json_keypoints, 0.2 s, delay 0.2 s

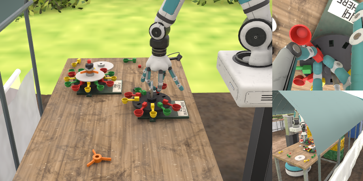R 393 -145 88, 0 0 -100, 49 87 0, 18, tips 0 -15 146, 95 -31 143, 11 15 146, -11 14 146, -89 -29 145. Base. Camera 491 1126 722, 0 -89 -46, -100 1 -1
{"arm": {"points": [393.2, -144.7, 207.8, 383.8, -161.4, 87.8, 402.8, -128.0, 87.8], "thumb": [0.0, -15.5, 145.6], "index": [95.2, -30.7, 143.1], "middle": [10.6, 14.8, 146.2], "ring": [-10.6, 14.4, 146.4], "little": [-89.4, -29.3, 144.9]}, "base": [0.0, 0.0, 0.000]}

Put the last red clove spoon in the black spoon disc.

{"arm": {"points": [393.1, -146.5, 207.2, 387.2, -156.7, 87.2, 399.0, -136.2, 87.2], "thumb": [0.0, -6.9, 140.9], "index": [99.5, -33.0, 140.4], "middle": [4.6, 8.5, 142.2], "ring": [-4.6, 8.5, 142.4], "little": [-89.0, -29.3, 145.1]}}
